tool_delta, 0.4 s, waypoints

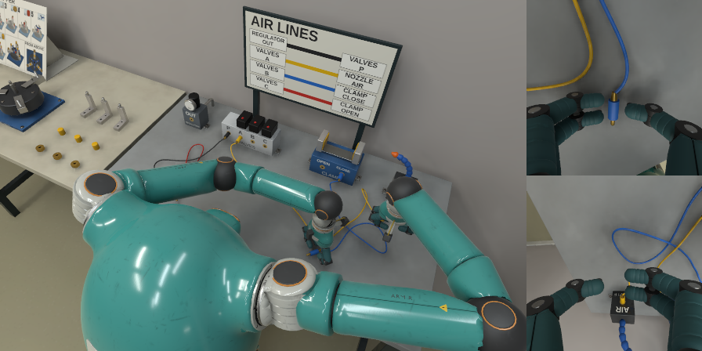R 374 822 515, 24 94 22, -87 11 48, 23, tips 0 -20 129, 12 19 131, -12 20 131. L 175 933 497, 2 100 0, 36 -1 -93, 23, tips 0 21 130, 12 -19 131, -12 -19 131. Base. Camera 943, 1 76 64, 100 -2 0

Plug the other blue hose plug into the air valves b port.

R500500500500500500499t500500500i500500500m500500500 L502499514501499500495t500496500i500504500m500505500 B500500500
